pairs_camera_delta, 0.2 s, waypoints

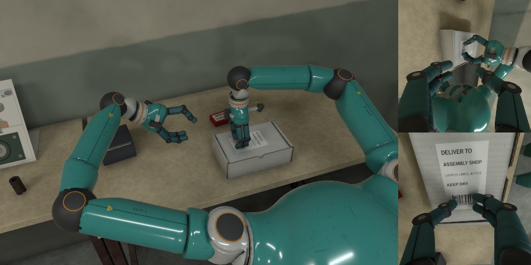R 129 24 1113, 5 77 63, 29 59 -75, 28, tips 0 -23 145, 12 22 146, -12 23 146. L -36 -16 1009, 82 24 52, 50 -75 -43, 44, tips 0 31 145, 12 -30 146, -12 -30 146. Base. Camera 837, -6 -76 -65

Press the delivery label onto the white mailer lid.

R: position x=+0 y=-9 z=-8 rotation rx=-0.8 ry=+0.2 rz=-0.3 grip=+26 thumb thumb_x=+0 thumb_y=-18 thumb_z=+1 index index_x=+0 index_y=+13 index_z=+0 middle middle_x=+0 middle_y=+12 middle_z=+0 | L: position x=+0 y=+0 z=+1 grip=+1 thumb thumb_x=+0 thumb_y=+0 thumb_z=+0 index index_x=+0 index_y=+0 index_z=+0 middle middle_x=+0 middle_y=+0 middle_z=+0 | base forward=+0 left=+0 turn_left=+0.0
